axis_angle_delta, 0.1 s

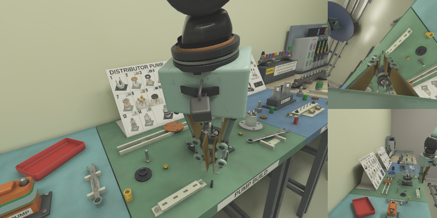R 653 -244 91, -9 -23 -97, 95 -32 -1, 12. Base. Camera 695 54 344, 17 -91 -37, -99 -15 -9

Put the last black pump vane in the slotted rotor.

position: 0.0 0.4 -2.4; rotation: 0.34 -0.74 0.58 0.9
base: 0.0 0.0 0.0
